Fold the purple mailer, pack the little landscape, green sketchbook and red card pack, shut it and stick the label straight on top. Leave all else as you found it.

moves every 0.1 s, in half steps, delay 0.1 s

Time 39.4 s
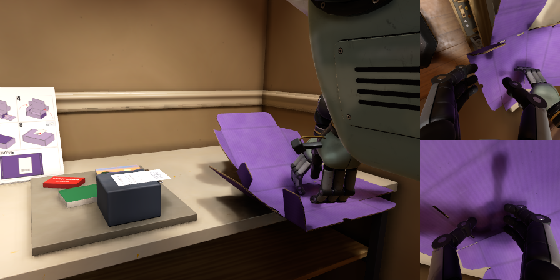C511 R574573463492598520400493494049t500466645i523533647m500533646r477533646e646479432 L562557414495586551492449585045t500533645i523470647m500470647r477470647e510445385

L526610495509524498500e462666518
L513578529504514499500e446634501
L495536561e451560496
L487492561497490497500e476500497
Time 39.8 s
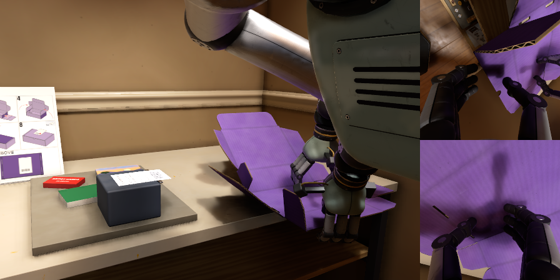C511 R574573463492598520400493494049t500466645i523533646m500533646r477533646e646479432 L567576416503583555505445583045t500533645i523470647m500470647r477470647e504477389

Rt500494501 L491458537489476495500t500499500i500501500m500501500r500502500
L491452524473470492500r500501500
L485458529457468490500t500493499i500508499m500504499r500504499
L479464531450468486500t500484496i500513498m500509498r500508498e480480498
